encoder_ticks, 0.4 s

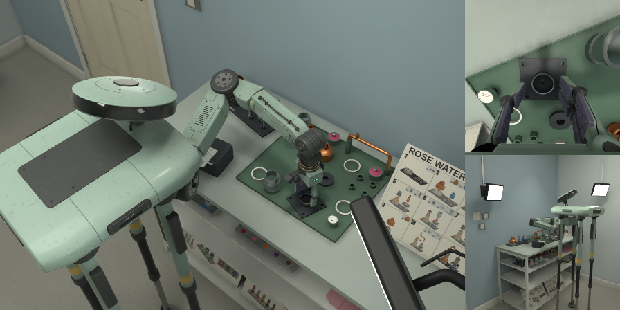R joints -27 103 83 121 -105 -89 -80, 560 -235 58, 0 0 -100, 26 97 0, 61. Torso joints 597. Base. Camera -257 -909 1442, 41 53 -75, 74 -67 -7
1741,3224,2998,3422,856,1041,1143,61,597,0,0,2048

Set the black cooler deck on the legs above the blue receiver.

1743,3204,3028,3433,889,1058,1137,61,597,0,0,2048
